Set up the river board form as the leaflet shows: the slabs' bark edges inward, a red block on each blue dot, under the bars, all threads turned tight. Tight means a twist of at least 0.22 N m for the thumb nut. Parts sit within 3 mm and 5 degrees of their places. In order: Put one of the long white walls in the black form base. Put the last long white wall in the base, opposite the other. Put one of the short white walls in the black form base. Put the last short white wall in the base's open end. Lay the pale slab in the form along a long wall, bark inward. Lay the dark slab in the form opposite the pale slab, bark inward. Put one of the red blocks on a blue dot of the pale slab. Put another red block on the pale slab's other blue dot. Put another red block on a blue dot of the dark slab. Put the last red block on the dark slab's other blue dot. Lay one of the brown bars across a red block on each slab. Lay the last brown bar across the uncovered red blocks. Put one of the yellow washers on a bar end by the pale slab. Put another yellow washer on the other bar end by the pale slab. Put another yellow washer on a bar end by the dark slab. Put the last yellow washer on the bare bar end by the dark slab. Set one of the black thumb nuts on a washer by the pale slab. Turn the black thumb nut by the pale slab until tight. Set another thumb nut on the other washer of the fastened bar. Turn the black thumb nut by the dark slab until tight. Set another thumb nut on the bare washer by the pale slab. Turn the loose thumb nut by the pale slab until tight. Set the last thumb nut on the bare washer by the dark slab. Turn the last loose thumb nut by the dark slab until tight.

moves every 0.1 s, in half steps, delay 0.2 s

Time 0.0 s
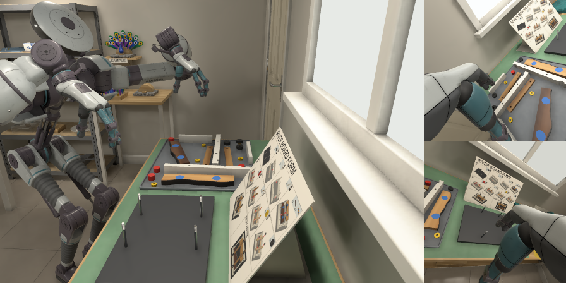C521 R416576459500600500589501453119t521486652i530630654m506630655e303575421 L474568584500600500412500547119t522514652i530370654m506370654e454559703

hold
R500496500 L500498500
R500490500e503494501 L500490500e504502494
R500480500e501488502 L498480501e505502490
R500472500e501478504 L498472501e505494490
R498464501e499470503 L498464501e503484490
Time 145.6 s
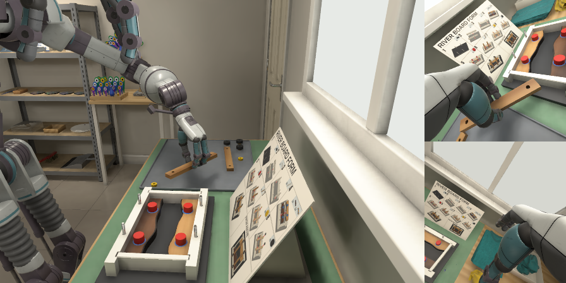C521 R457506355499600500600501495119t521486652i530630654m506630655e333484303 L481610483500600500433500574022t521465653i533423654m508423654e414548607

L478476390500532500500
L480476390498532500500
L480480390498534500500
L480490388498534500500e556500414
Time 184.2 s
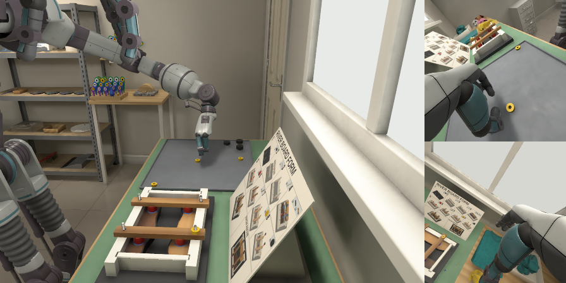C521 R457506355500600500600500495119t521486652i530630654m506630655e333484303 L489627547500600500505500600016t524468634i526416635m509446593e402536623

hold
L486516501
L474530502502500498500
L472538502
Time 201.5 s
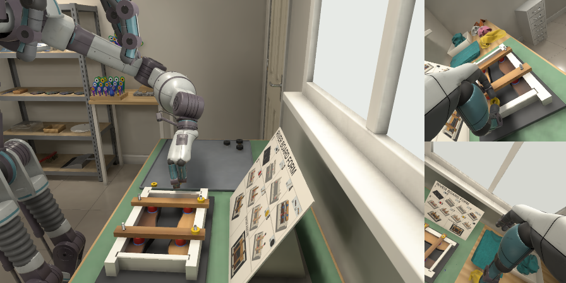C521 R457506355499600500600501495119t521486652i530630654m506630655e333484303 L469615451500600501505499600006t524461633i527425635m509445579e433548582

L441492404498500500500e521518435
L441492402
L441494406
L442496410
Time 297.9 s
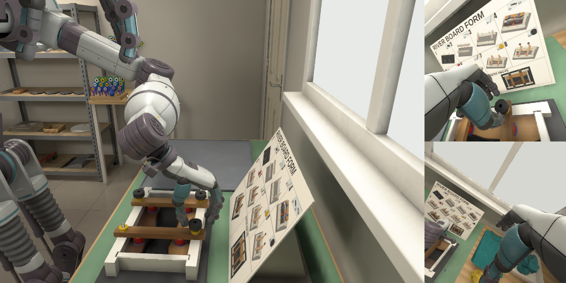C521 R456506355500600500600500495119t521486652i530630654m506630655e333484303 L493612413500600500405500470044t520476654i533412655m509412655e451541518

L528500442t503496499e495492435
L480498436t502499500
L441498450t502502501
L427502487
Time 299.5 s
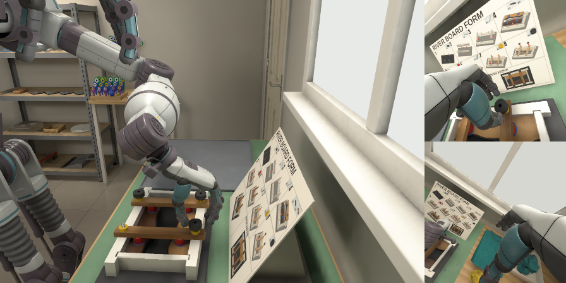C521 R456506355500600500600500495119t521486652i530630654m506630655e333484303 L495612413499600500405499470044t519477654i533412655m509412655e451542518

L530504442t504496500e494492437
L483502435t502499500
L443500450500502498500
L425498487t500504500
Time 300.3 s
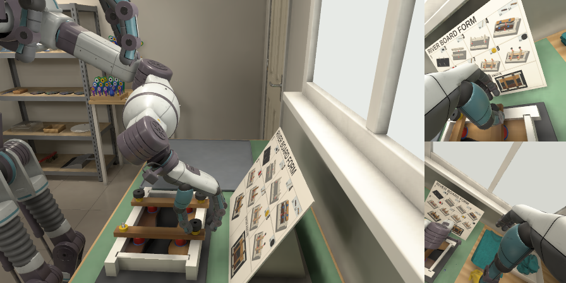C521 R456506355500600500600500495119t521486652i530630654m506630655e333484303 L490612405500600500404500471040t522472653i533412655m509412655e449543511

Lt500499500
hold
hold
hold
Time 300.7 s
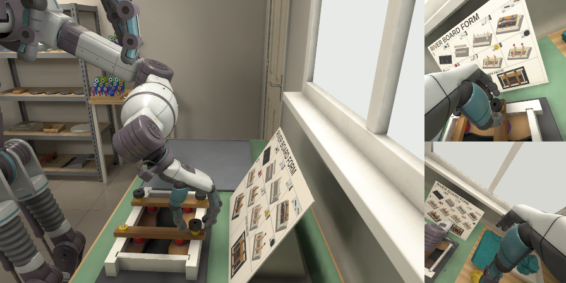C521 R457507355499600500600501495119t521486652i530630654m506630655e333484303 L490612405500600500404500471041t521473653i533412655m509412655e450542511

L500500504
hold
hold
L500500498
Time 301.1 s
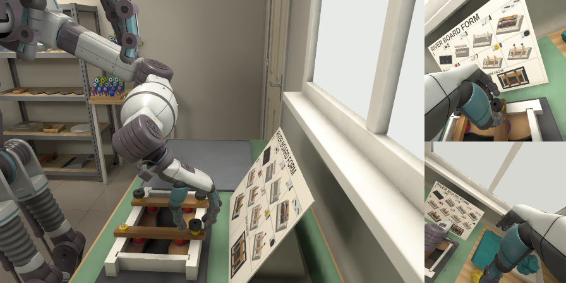C521 R457506355500600500600500495119t521486652i530630654m506630655e333484303 L490612406500600500404500471041t521473653i533412655m509412655e450542512

hold
hold
L500502500
L500504498t500496500i500505500m500504500
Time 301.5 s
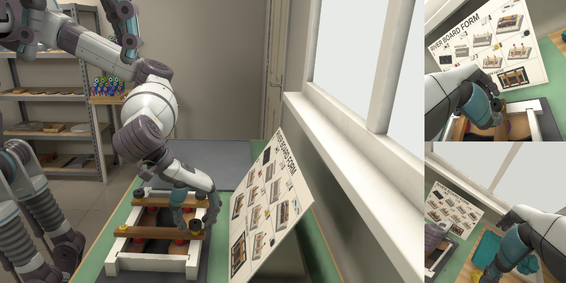C521 R457506355500600500600500495119t521486652i530630654m506630655e333484303 L490612406500600500404500471041t521473653i533412655m509412655e450542511

Lt500495500i500506500m500505500
Lt500495500i500506500m500505500
Lt500495500i500506500m500505500
Lt500496500i500506500m500505500
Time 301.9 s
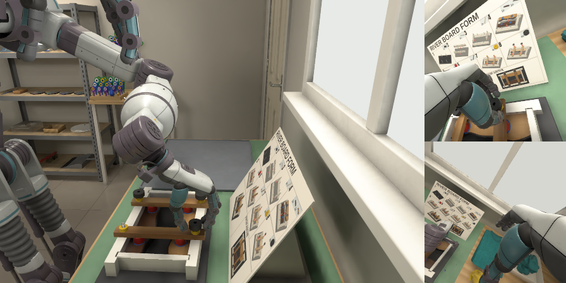C521 R457507355500600500600500495119t521486652i530630654m506630655e333484303 L490612405500600500404499471031t522468653i533417655m509417655e449543511

Lt500496500i500506500m500502500
Lt500499499i500502499
L500500500t500490498i500505498m500505498
Lt501480495i499509497m499510496
Lt502478494i499511497m499511496
L500498500500522500500t502478494i498511497m499512496
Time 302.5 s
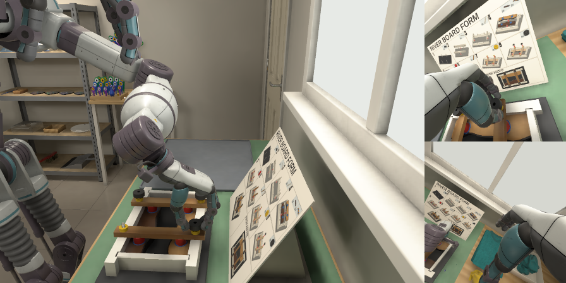C521 R457507355500600500600500495119t521486652i530630654m506630655e333484303 L490612405500600500404499471023t522465653i534423654m509420655e449543511

L502498500500564500500e520474564
L502498500498594500500e528458590
L502498502498604500500t502475492i498511496m500512495
L502498502498604500500t502473491i498511496m500512495e520452586
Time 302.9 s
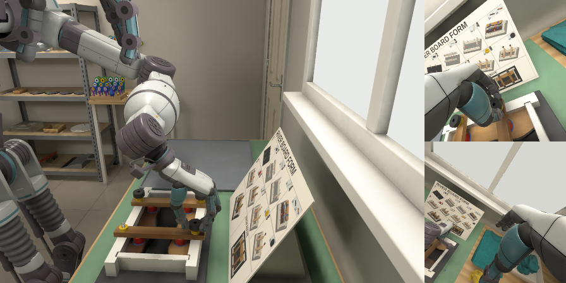C521 R456506355500600500600500495119t521486652i530630654m506630655e333484303 L489613405500600501402500519022t522465653i533424654m508421655e453538521

L502498500496602502500
L502498500496592502500e519442547
L504498500496576502500
L504498498498564502500
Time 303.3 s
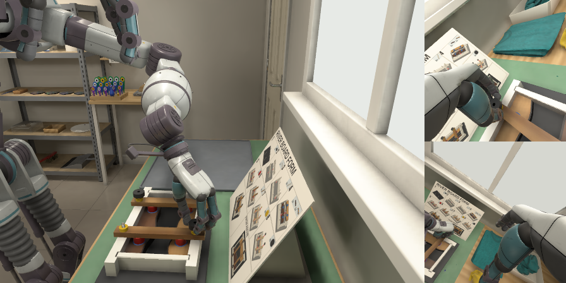C521 R457506355500600500600500495119t521486652i530630654m506630655e333484303 L489613405500600501432499573022t522465653i533424654m509421655e457527535

L504498498498558502500
L504498498498554502500
L504498498498552502500
L504498498498550502500
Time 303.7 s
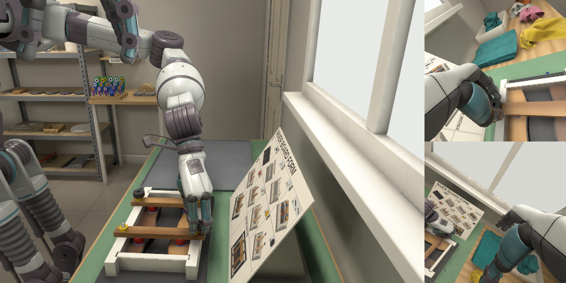C521 R456506355500600500600500495119t521486652i530630654m506630655e333484303 L489613406500600501474499597022t523465653i533424654m509421655e459518535

L504496496498548502500e489542491
L504496496498552502500e479572486
L504496496498558502500t499474491e472588474
L502498496498564502500
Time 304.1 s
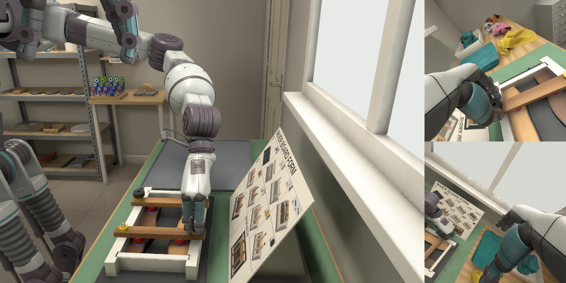C521 R457506355500600500600500495119t521486652i530630654m506630655e333484303 L489613406500600501511499599022t524465653i533423654m509421655e457526533

L502498496498568500500
L502498496500580500500
L502498494500586500500
L500498494500560502500
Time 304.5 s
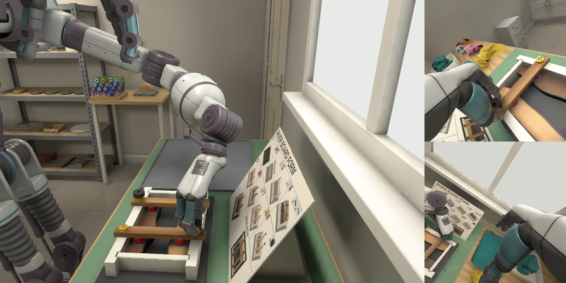C521 R456506355500600500600500495119t521486652i530630654m506630655e333484303 L489613406500600500554500584022t524464653i533423654m509421655e454536520

L500496494500524500500
hold
Lt497474492
L500496494500506502500
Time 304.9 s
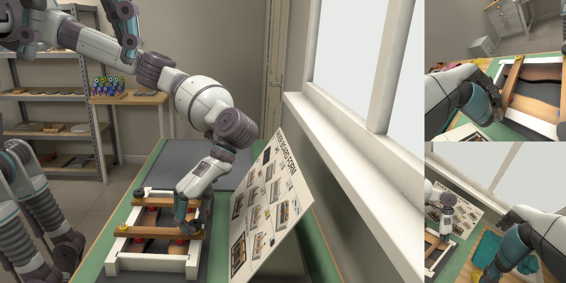C521 R457506355500600500600500495119t521486652i530630654m506630655e333484303 L490613406500600500574500567022t524464653i533423654m509421655e453535511

L500498494500540500500
L500500494500580500500
L498500494500600500500e464458337
L496500494500602500500
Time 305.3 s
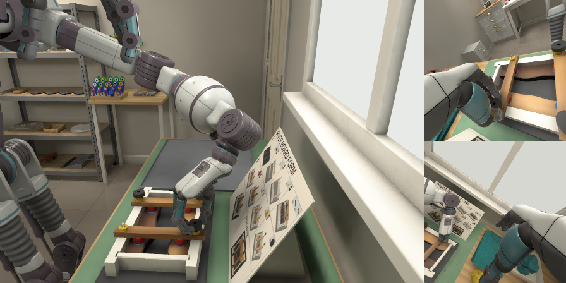C521 R457506356499600500600501495119t521486652i530630654m506630655e333484303 L490613406499600499594501535022t523464653i533423654m509421655e451533498

L496500494502570498500
L494498494504530498500
Lt500475492i498514496
hold
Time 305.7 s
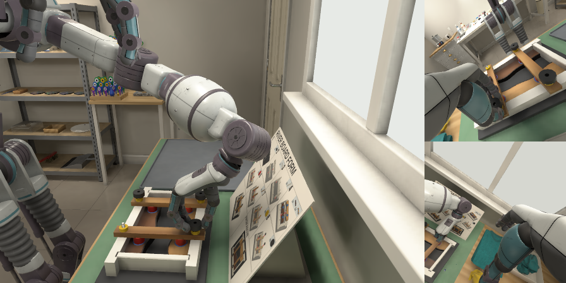C521 R457507355499600500600501495119t521486652i530630654m506630655e333484303 L490612406500600499600500496022t524464653i533422655m509421655e444527476

Lt499478494i499512497m500510496
Lt499491498i499505499m500504499
Lt499500500i499500500m500499500
Lt499500500i499499500
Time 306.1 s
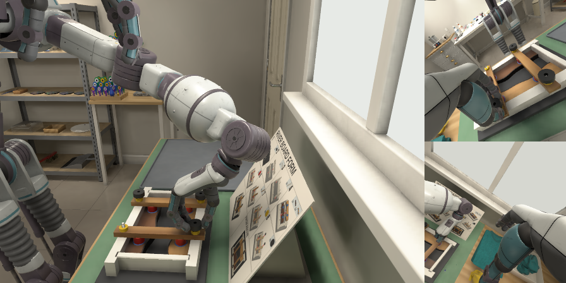C521 R457507355500600500600500495119t521486652i530630654m506630655e333484303 L490612406500600500600500495023t526466654i534422655m509421655e443527475

Lt499500500m500499500
Lt499500499i500499499m500499499
Lt499501499i500498499m500497500
Lt498504499i500492499m500494500
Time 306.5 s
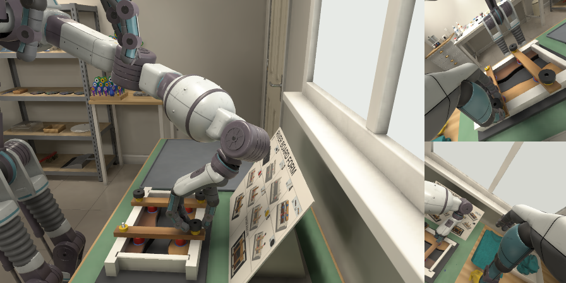C521 R457507355500600500600501495119t521486652i530630654m506630655e333484303 L490612406500600500600500495027t526468654i533421655m509420654e443527475

Lt496507499i500491500m500492500
Lt495506500
L500500502500498502500t497502500m500497500
L502502502500468500500t499499500
